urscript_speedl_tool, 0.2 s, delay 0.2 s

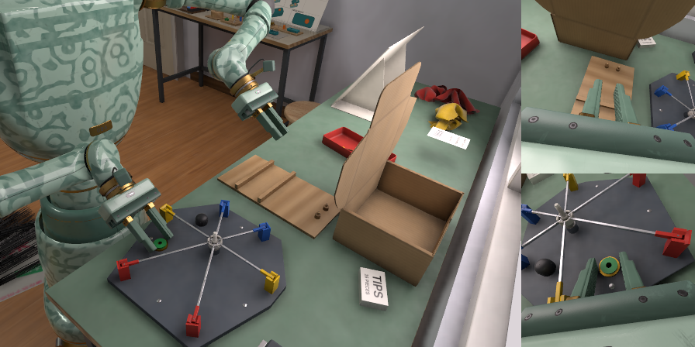R -157 569 505, 66 58 -48, -58 0 -81, 34. L 87 435 751, 67 57 -47, -57 -1 -82, 20. Base. Camera 596, 6 60 80, 100 -9 0

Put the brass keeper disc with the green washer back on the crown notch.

speedl(in_tool([0.012, 0.000, -0.006, 0.00, 0.00, 0.00]), a=5) # right
rq_move(188) # right
speedl(in_tool([0.000, 0.000, 0.000, 0.00, 0.00, 0.00]), a=5) # left
rq_move(209) # left
set_base([0.000, 0.000, 0.00])
